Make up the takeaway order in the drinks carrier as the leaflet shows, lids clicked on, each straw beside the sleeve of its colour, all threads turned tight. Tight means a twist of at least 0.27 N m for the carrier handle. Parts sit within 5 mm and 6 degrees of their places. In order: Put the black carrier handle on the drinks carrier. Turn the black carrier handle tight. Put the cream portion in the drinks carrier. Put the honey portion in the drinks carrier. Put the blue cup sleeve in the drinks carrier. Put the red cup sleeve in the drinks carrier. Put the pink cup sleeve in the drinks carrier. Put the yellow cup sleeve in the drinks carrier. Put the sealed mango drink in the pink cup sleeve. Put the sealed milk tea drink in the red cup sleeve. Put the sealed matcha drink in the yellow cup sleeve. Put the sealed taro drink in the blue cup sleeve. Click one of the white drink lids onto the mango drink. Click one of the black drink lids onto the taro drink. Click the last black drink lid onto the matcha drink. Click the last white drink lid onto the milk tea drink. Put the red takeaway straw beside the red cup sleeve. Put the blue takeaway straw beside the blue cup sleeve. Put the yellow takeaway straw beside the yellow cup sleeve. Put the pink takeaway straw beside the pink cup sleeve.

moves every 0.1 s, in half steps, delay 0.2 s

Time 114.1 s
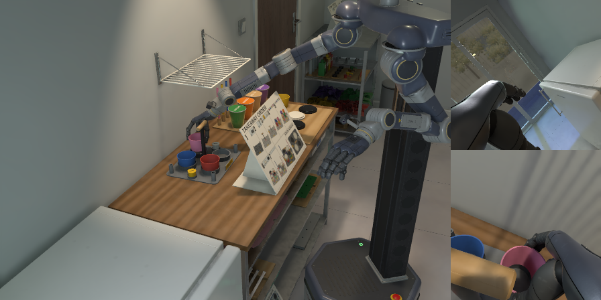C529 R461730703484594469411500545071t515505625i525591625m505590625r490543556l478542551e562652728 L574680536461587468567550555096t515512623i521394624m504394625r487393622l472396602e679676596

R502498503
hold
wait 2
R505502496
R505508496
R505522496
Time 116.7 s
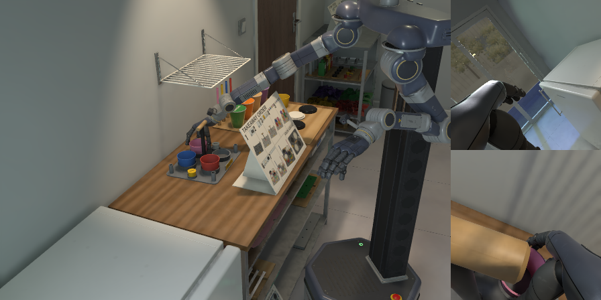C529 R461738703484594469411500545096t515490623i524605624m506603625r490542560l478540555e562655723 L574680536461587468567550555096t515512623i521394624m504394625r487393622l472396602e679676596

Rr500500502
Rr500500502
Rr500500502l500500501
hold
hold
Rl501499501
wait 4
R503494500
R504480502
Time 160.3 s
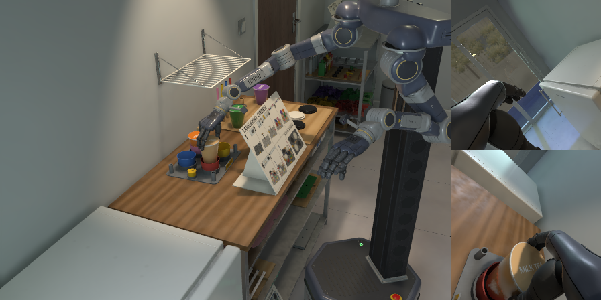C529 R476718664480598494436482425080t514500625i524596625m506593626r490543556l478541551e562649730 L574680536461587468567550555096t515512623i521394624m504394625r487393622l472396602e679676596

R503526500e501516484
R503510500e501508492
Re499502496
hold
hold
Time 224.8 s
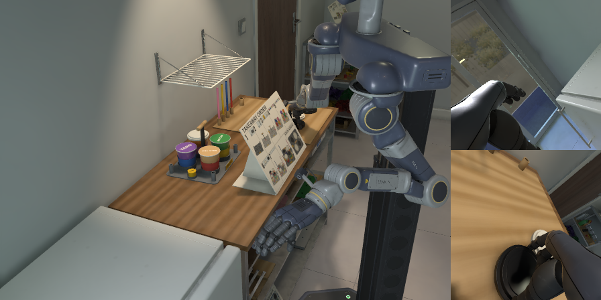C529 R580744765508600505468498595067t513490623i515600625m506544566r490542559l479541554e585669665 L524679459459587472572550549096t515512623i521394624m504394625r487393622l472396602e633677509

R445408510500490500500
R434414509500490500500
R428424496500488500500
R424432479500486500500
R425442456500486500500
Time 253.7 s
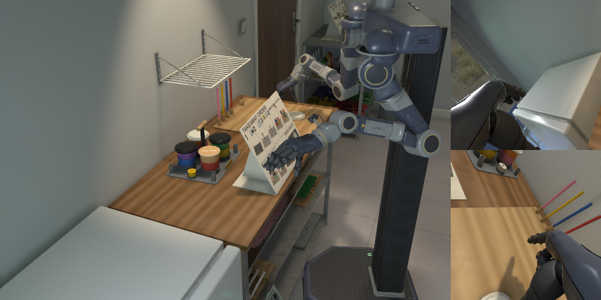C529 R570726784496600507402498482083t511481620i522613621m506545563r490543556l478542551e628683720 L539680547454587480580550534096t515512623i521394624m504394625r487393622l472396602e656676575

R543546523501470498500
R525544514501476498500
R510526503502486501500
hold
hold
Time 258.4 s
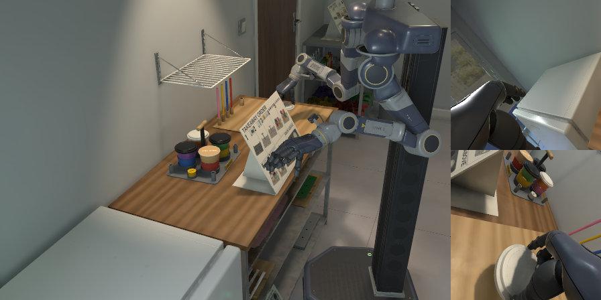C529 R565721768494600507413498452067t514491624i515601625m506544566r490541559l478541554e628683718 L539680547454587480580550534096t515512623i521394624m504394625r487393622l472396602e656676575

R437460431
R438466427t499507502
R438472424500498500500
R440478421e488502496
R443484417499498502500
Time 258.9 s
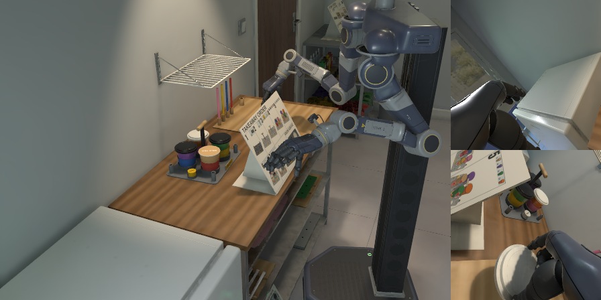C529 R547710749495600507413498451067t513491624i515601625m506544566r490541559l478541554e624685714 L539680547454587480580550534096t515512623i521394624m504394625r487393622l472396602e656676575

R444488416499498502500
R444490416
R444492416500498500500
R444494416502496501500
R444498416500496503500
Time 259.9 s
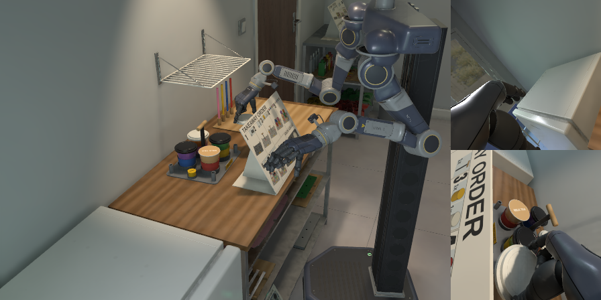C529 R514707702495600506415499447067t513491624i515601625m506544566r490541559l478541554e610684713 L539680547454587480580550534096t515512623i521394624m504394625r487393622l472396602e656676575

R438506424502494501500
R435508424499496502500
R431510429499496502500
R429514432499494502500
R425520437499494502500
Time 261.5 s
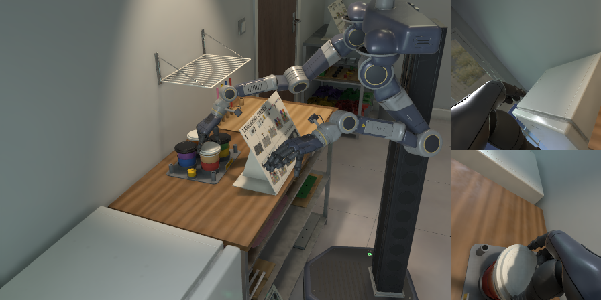C529 R475719664494600505422498438067t513491624i515601625m506544566r490541559l478541554e571664701 L539680547454587480580550534096t515512623i521394624m504394625r487393622l472396602e656676575

R505500504
R503500502
hold
hold
hold
R502510501
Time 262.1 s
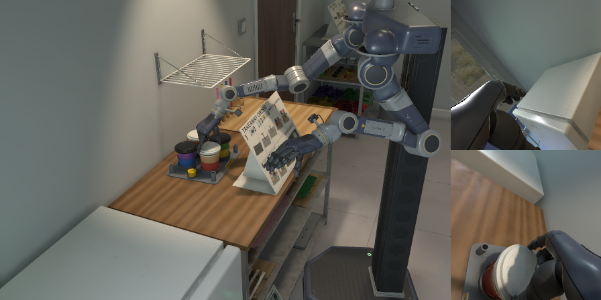C529 R475720664494600505422498438067t513491624i515601625m506544566r490541559l478541554e571664702 L539680547454587480580550534096t515512623i521394624m504394625r487393622l472396602e656676575

R502522501
R503516500
hold
hold
Rt501510502i500490502
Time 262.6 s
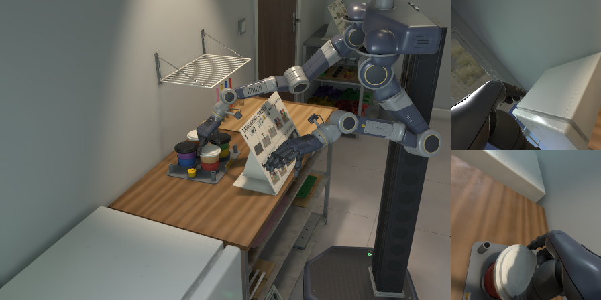C529 R475723664494600505422498438067t513490624i515600625m506544566r490541559l478541554e571664701 L539680547454587480580550534096t515512623i521394624m504394625r487393622l472396602e656676575

R502502501t501517504i500483503
R502504501t502525504i501475503m500500499r500501499l500500499
R503508500m500500498r500501498l500501498
R504514501t502526504m500500497r500501498
R503518502t502525504m500501498r500501498l500501498
R503522502500500500500
R504524501
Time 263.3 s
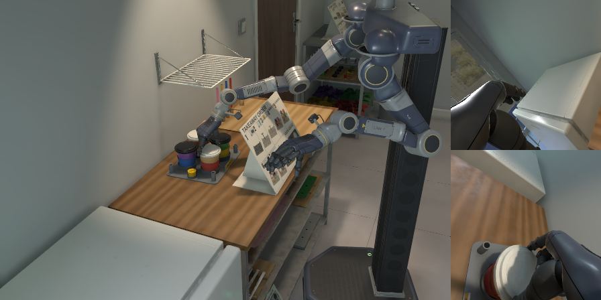C529 R475723664493600505422498438066t513490624i516599626m506544564r490542557l478541552e571664700 L539679547454587480580550534096t515512623i521394624m504394625r487393622l472396602e656676575

R504528501
R505530504
R499500502500500500500
hold
hold
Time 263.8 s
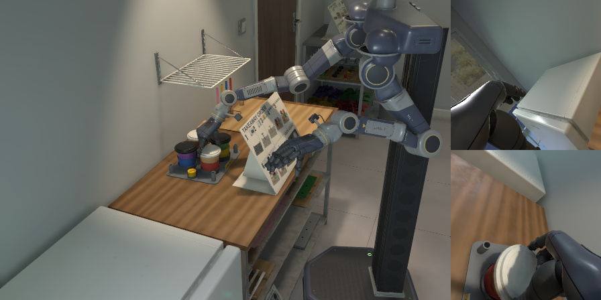C529 R474724664493600505422498438069t513488623i516598626m506545563r490543556l478542551e570664699 L539679547454587480580550534096t515512623i521394624m504394625r487393622l472396602e656676575

R503504500
hold
hold
Rt497492497i500506499m500500499
Rt496486494i500509497
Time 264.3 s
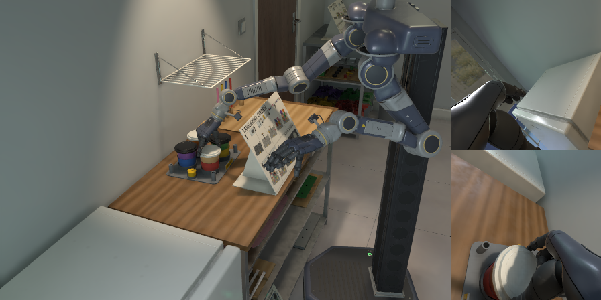C529 R474723664493600506422498438068t514488623i516597626m506545563r490543556l478542551e570664700 L539680547454587480580550534096t515512623i521394624m504394625r487393622l472396602e656676575

Rt496485493i500509497
Ri501508497r500500499
Rt500500499i503504499
Rt500504502i504503500
Rt501506503i504502500
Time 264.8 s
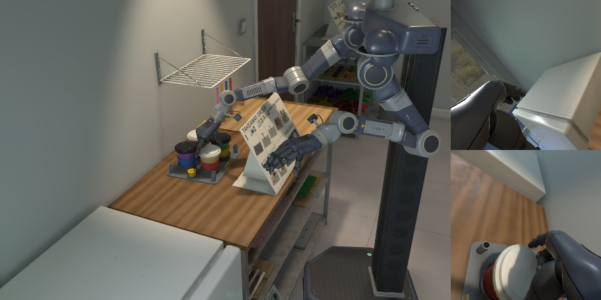C529 R474724664493600505422498438085t510476618i516606623m506545563r490543556l478542551e571664700 L538680547454587480580550534096t515512623i521394624m504394625r487393622l472396602e656676575

Ri503504498
Rt500502501
hold
hold
R504482501
R504464501
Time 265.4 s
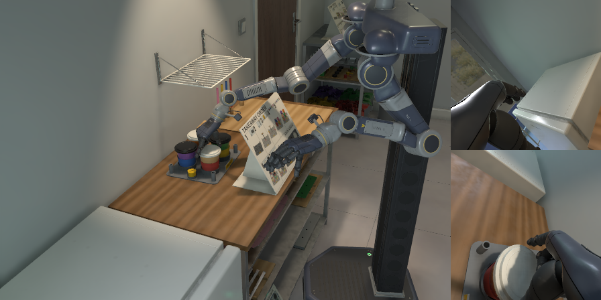C529 R474724664493600505422498438081t511481620i521609623m506545562r490543556l478542551e571664700 L539680547454587480580550534096t515512623i521394624m504394625r487393622l472396602e656676575

R508448503498506499500
R517438511497512498500
R539450535496520495500
R559466561495528494500
R568482576495532494500
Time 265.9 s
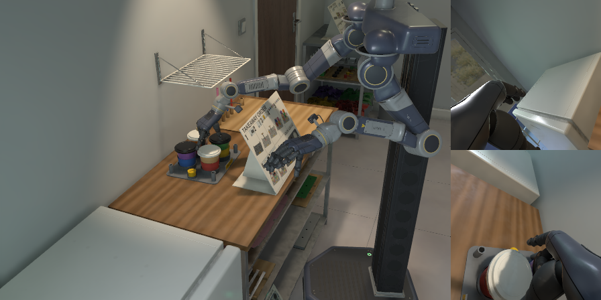C529 R476714665494600504419497442081t511481620i521609623m506545562r490543556l478542551e573665704 L539680547454587480580550534096t515512623i521394624m504394625r487393622l472396602e656676575

R567492583494532495500
R561496588492532494500
R558496591492534494500e563528516
R557498593491534495500e563526511
R557498593491534498500e560526501
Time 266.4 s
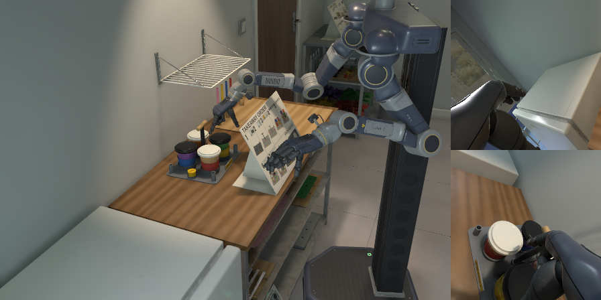C529 R493709685499600499405499468081t511481620i521609623m506545562r490543556l478542551e591677711 L539679547454587480580550534096t515512623i521394624m504394625r487393622l472396602e656676575

R558498591491534498500
R561496588491534498500
R564496588490534500500
R564496588490534500500
R562496586490534500500
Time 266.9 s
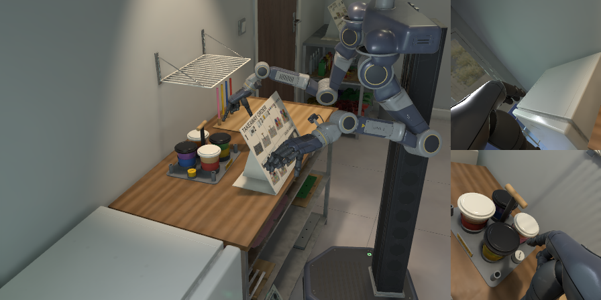C529 R508708710499600490400499501081t511481620i521609623m506545562r490543556l478542551e608684711 L539680547454587480580550534096t515512623i521394624m504394625r487393622l472396602e656676575

R562494583492534501500
R563494582493534502500
R561492581492534504500
R552490570493528502500
R541492555494522501500
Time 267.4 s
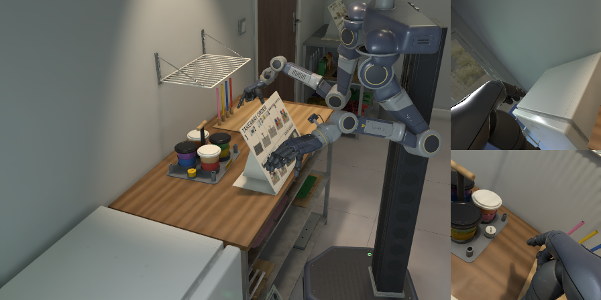C529 R525706734492598483406499534081t511481620i521609623m506545562r490543556l478542551e618687705 L539680547454587480580550534096t515512623i521394624m504394625r487393622l472396602e656676575

R524496531497512500500
R508498509
hold
hold
hold
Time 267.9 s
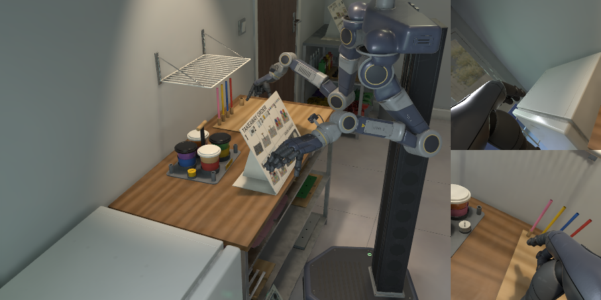C529 R534705746487597480413499549081t511481620i521609623m506545562r490543556l478542551e620688703 L539680547454587480580550534096t515512623i521394624m504394625r487393622l472396602e656676575

hold
hold
R502498497
hold
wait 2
B500499504
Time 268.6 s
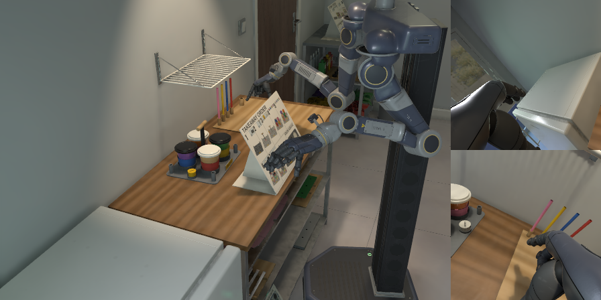C529 R534705746488597480413499549081t511481620i521609623m506545562r490543556l478542551e620688703 L539680547454587480580550534096t515512623i521394624m504394625r487393622l472396602e656676575

B498497516
B497495533
B496493548
B495491558
B494490563
B494490563
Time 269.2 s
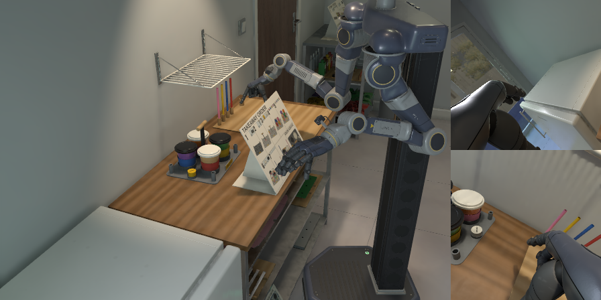C529 R525705737489597479409499541081t511481620i521609623m506545562r490543556l478542551e615688703 L549680540456587476576550541096t515512623i521394624m504394625r487393622l472396602e663676579

B495491558
B496492548
B497494534
B498497518
hold
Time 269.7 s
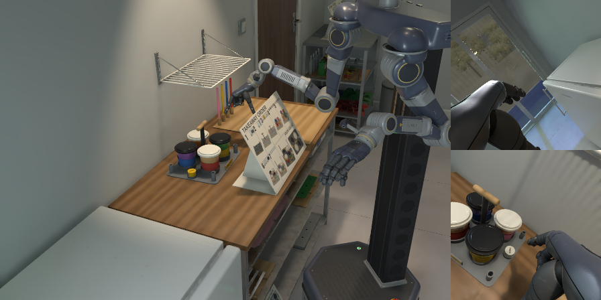C529 R508705714495597477402499519081t511481620i521610623m506545562r490543556l478542551e603688701 L575679527462587467565550557096t515512623i521394624m504394625r487393622l472396602e677676590

hold
hold
hold
hold
R503498505
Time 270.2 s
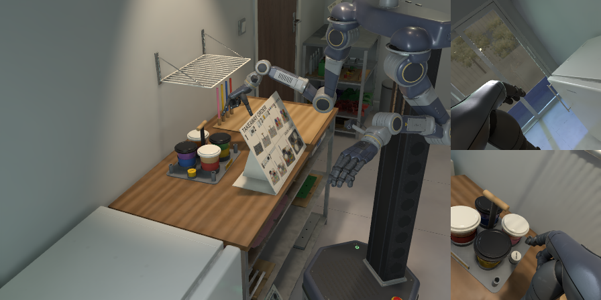C529 R506705711495597477401499516081t511481620i521610623m506545562r490543556l478542551e602688700 L579680526464587466563550559096t515512623i521394624m504394625r487393622l472396602e679676592

R505496527498504501500
R509494556497508502500
R517494579494510501500
R524494591490512504500
R529496595489514505500
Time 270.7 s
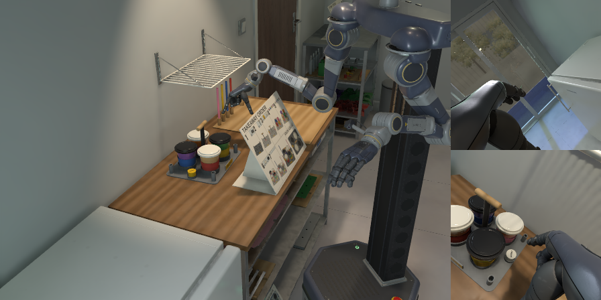C529 R507704717494597476402499519081t511481620i521610623m506545562r490543556l478542551e601688701 L579680526464587466563550559096t515512623i521394624m504394625r487393622l472396602e679676592

R532494596490514506500
R532492596492514505500
R531490594492516505500
R526488595492516505500
R523484597492516503500
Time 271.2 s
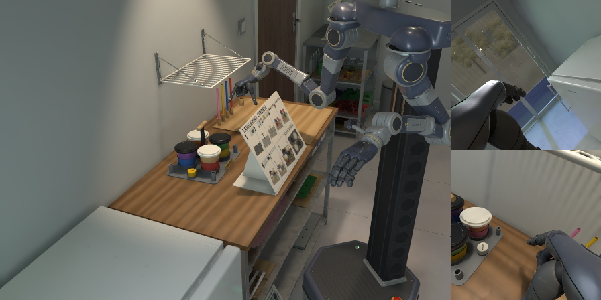C529 R513703743486594468405497532081t511481620i521610623m506545562r490543556l478542551e600686707 L579680526464587466563550559096t515512623i521394624m504394625r487393622l472396602e679676592

R519482594494516501500e490478551
R515480592497516502500
R507474595498516501500
R499470593497514499500
R486468587501514497500
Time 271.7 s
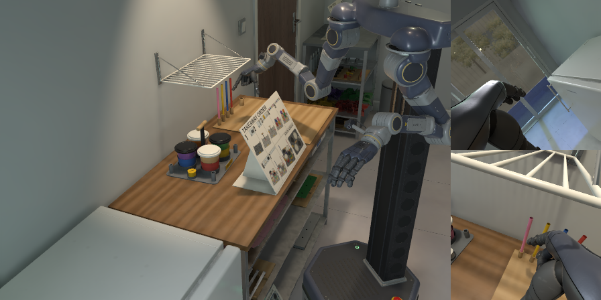C529 R518699770478591464411497546081t511481620i521610622m506545562r490543556l478542551e597681720 L579680526464587466563550559096t515512623i521394624m504394625r487393622l472396602e679676592

R473464585504516495500
R464466582506518494500
R461470581509520492500
R458480580511520491500
R458492576509520492500
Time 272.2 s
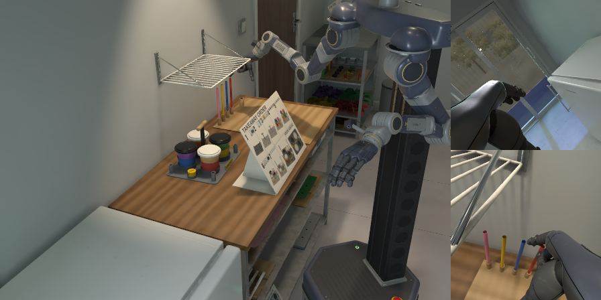C529 R513690795476592468419500559081t511481620i521610622m506545562r490543556l478542551e588666736 L579679526464587466563550559096t515512623i521394624m504394625r487393622l472396602e679676592

R466516555508520495500
R476532529508516497500
R488526510504510500500
hold
hold
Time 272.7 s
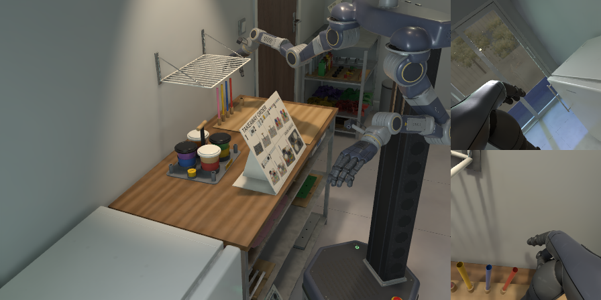C529 R503692813478595477430501572082t511481620i521610622m506545562r490543556l478542551e579651744 L579679526464587466563550559096t515512623i521394624m504394625r487393622l472396602e679676592

R503498498502500499500
hold
hold
Rt501500500i501502499m500498504
Rt502502501i501500500m499497521r500500502
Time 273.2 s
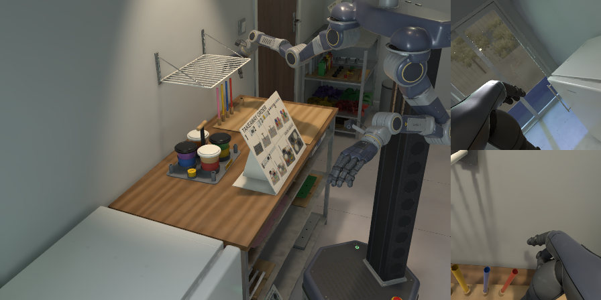C529 R502693813478595479431500573082t511481620i521610622m506545562r490543556l478542551e579651744 L579679526464587466563550559096t515512623i521394624m504394625r487393622l472396602e679676592

Rt503505502i502497501m499515550r500499504l501500501
Rt504506503i502497502m500547556r500498507l501498505
Rm501557539r500498507l501498507
Rm501547513l500499504
Rr500499503l500500502
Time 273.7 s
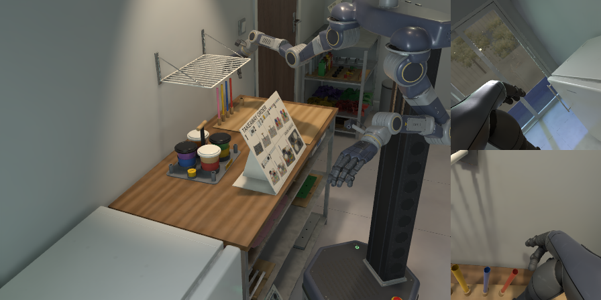C529 R502693813478595479431500573087t514486622i524605624m505570621r490541561l479540554e579651744 L579679526464587466563550559096t515512623i521394624m504394625r487393622l472396602e679676592

Rm500511499r500500502l500500502
hold
Rm500502500
hold
Rl500499501
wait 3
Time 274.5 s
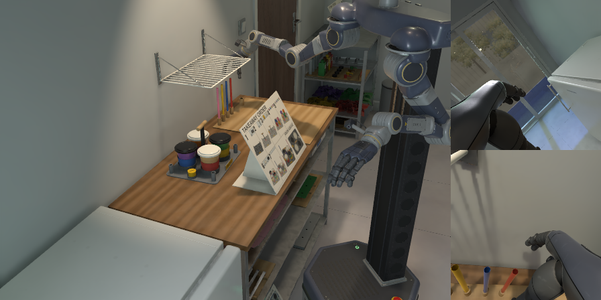C529 R502693813478595479431500573096t516488623i524606624m506606625r490541566l479539560e579651744 L579679526464587466563550559096t515512623i521394624m504394625r487393622l472396602e679676592

hold
Rl501500500
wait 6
R501500497t499513501i500487501m500492500
R501504497t499517501i500483501m500488500
R501506497t500515501i500485501m500488500
R501506494t500512500i500487500m500488500
R501506494t500514500i500487500m500488500
R501506497t500514500i500488500m500488500
R501506497t500512500i500488500m500488500
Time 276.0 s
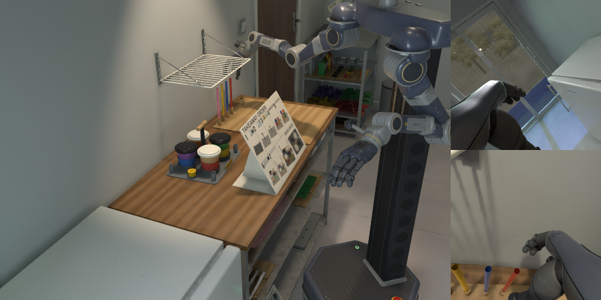C529 R502695813478595479431500573069t515506624i524587625m506592625r490541566l479539560e578652743 L579679526464587466563550559096t515512623i521394624m504394625r487393622l472396602e679676592

R501504497t500509500i500495500m500488500
R501506497t500502500i500495500m500489500
R500508496t500502500i500497500m500495500
R499516494i500499500m500499500
R499524494t501509498i499496499m500497498r500500499l500500499
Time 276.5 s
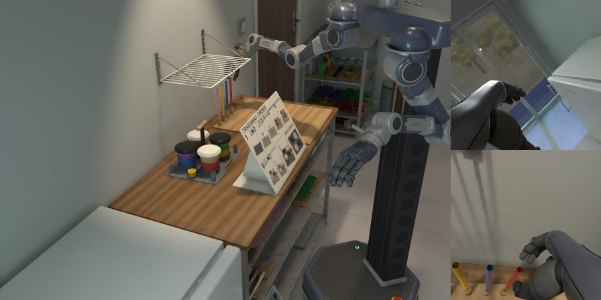C529 R501697812478595479431500573035t515522624i524572625m506573625r490541566l479539560e578652743 L579679526464587466563550559096t515512623i521394624m504394625r487393622l472396602e679676592

R500514496t500502500i500499500m500498500r500499500l500501500
Rt501507498i499495499m500495499r500500498l500501498
R503498498t500499500i500501500m500501500r500500501l500500501
R503498498t500498501m500501501
Rm500502501
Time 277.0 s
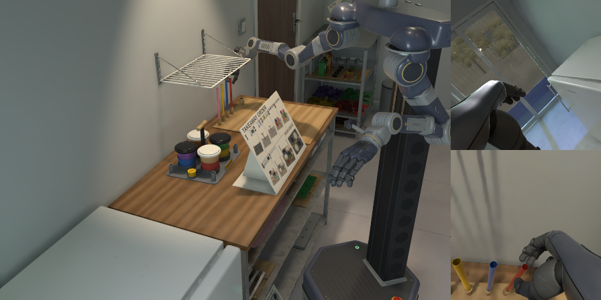C529 R500702811478595479431500573027t515527624i523568625m506569625r490540565l479540559e578652742 L579679526464587466563550559096t515512623i521394624m504394625r487393622l472396602e679676592

Ri500501501
Rt500499500
R503496498
hold
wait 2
Rt500505500i500494500m500495500
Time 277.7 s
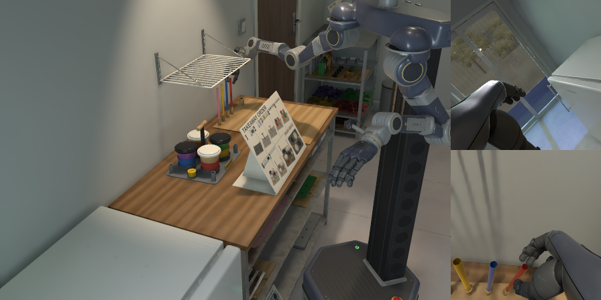C529 R501701811478595479431500573030t515524624i523569626m506570625r490540566l479539560e578653742 L579679526464587466563550559096t515512623i521394624m504394625r487393622l472396602e679676592

hold
Rt500505500i500494500m500495500
Rt500505500i500494500m500495500
Rt500504500i500494500m500495500
Rt500504500i500493500m500495500
Rt500504500i500493500m500495500
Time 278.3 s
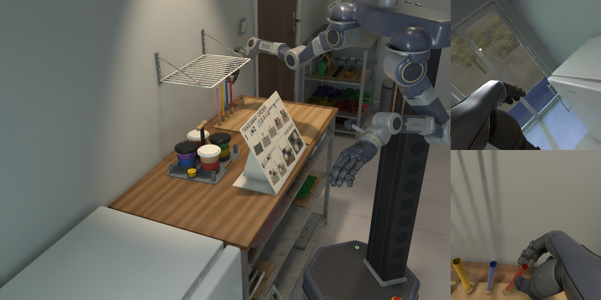C529 R501701811478595479431500573016t515531624i523561626m506563626r490540566l479539560e578653742 L579679526464587466563550559096t515512623i521394624m504394625r487393622l472396602e679676592

Rt500505500i500493500m500495500
Rt500505500m500495500
Rt500499500i500497499m500494500
Rt500503499i499496498m500499499
Rt501508498i499494498m500499499r500500498l500500498
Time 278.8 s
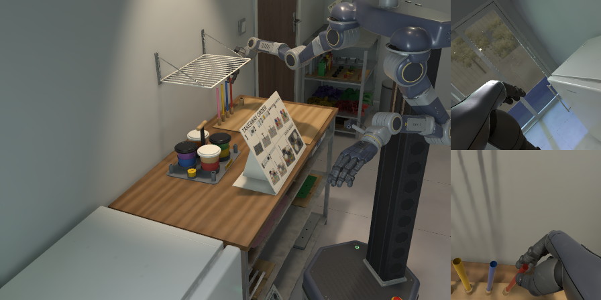C529 R501701811478595479431500573005t515535625i524554627m506555626r490540566l479539560e578653742 L579679526464587466563550559096t515512623i521394624m504394625r487393622l472396602e679676592

Rm500500499r500500497
Ri500497499l501500497
R502488499r500500497
R502472499r500500497l501500497
R502456499
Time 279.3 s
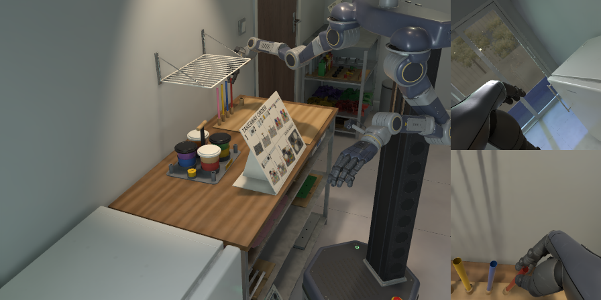C529 R501701811478595479431500573004t515533625i524550626m506553625r490540564l479539557e578653742 L579679526464587466563550559096t515512623i521394624m504394625r487393622l472396602e679676592

R501446497
R513444487i499498499r499501499l500501499
R532446468e530538491
R551466447
R564496429i500501501m500497499
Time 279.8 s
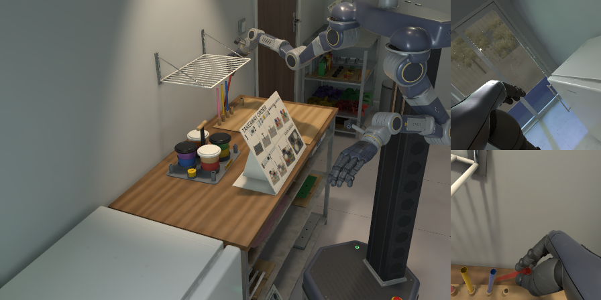C529 R502689810478595479432500573002t515535625i524548625m506554625r490540561l479540555e579653742 L579679526464587466563550559096t515512623i521394624m504394625r487393622l472396602e679676592

R568520420
R564528417
R560530415
R555530411
R547524405
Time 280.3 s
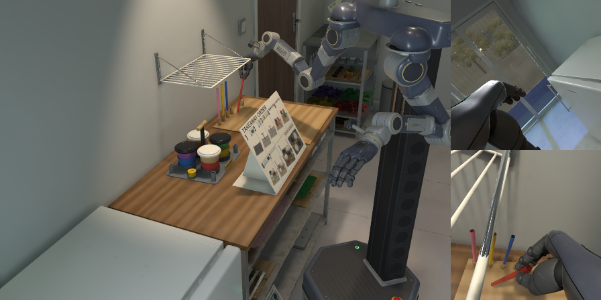C529 R519690790477595480432499573002t515536625i524551626m506555626r490541560l479540555e592674729 L579679526464587466563550559096t515512623i521394624m504394625r487393622l472396602e679676592

R536516399
R522506396
R507496394
R494490393
R486486395
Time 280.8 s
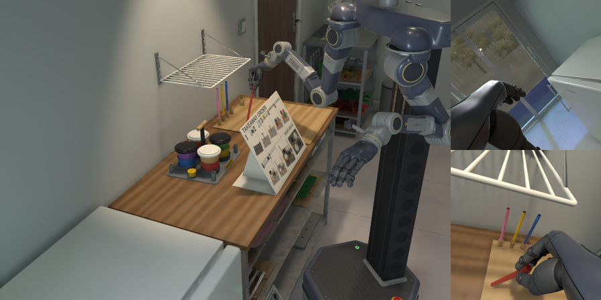C529 R528694763477595480432499573002t516536625i524551626m506555626r490541560l479540555e602686708 L579679526464587466563550559096t515512623i521394624m504394625r487393622l472396602e679676592

R480484397
R475482400
R475484400
R475488400
R474492398
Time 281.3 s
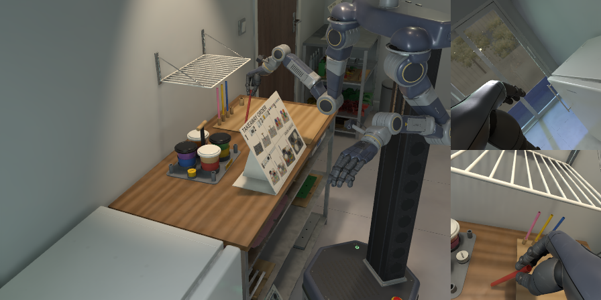C529 R523690734477595479432500573002t516536625i524551626m506555626r490541560l479540555e607689697 L579680526464587466563550559096t515512623i521394624m504394625r487393622l472396602e679676592

R476494397e499500503
R477496399
R476498402
R474502398
R472502399
